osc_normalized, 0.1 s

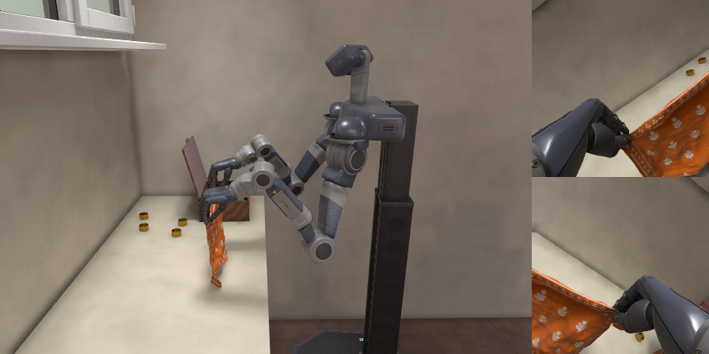R 543 52 1056, 32 15 -94, 93 14 34, 0, tips 15 37 125, 21 50 125, 4 50 127, -13 47 122, -27 48 110. L 507 295 1042, 34 -8 -94, -94 -6 -34, 0, tips 16 -38 124, 22 -50 126, 5 -47 125, -13 -47 122, -27 -49 110. Base. Camera 199 1466 1542, 10 -95 -29, -99 -11 0

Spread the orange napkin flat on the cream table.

[0.051, 0.003, -0.032, -0.014, 0.018, 0.004, 1.00, 0.000, 0.000, 0.000, 0.000, 0.000, 0.000, 0.000, 0.000, 0.000, 0.000, 0.000, 0.000, 0.000, 0.000, 0.000, 0.040, 0.007, -0.039, 0.011, 0.019, 0.010, 1.00, 0.000, 0.000, 0.000, 0.000, 0.000, 0.000, 0.000, 0.000, 0.000, 0.000, 0.000, 0.000, 0.000, 0.000, 0.000, 0.000, 0.000, 0.000]
